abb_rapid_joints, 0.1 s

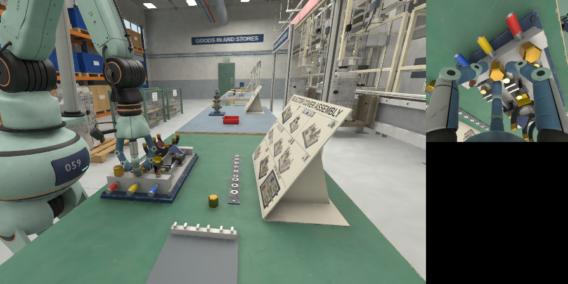R joints 11 26 129 3 20 -130, 356 -72 890, 0 0 -100, -45 89 0, 32, tips 0 -24 146, 21 12 146, -21 12 146. Torso joints 305. Base. Camera 646 -556 1120, -14 95 -29, 99 14 -2
MoveAbsJ [10.9,25.5,129.2,2.8,19.8,-130.2], vmax, fine, tool0;
g_MoveTo 32.3;
Set_thumb [0.0,-24.5,146.4];
Set_index [20.8,12.2,146.2];
Set_middle [-20.7,11.9,146.1];
Set_torso [304.8];
Set_base [0.0,0.0,0.0];

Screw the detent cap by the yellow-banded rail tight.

MoveAbsJ [10.9,25.5,129.2,2.7,19.8,-139.7], vmax, fine, tool0;
Set_thumb [0.0,-23.8,146.4];
Set_index [20.2,11.8,146.1];
Set_middle [-20.4,12.2,146.0];
Set_base [0.0,0.1,0.0];
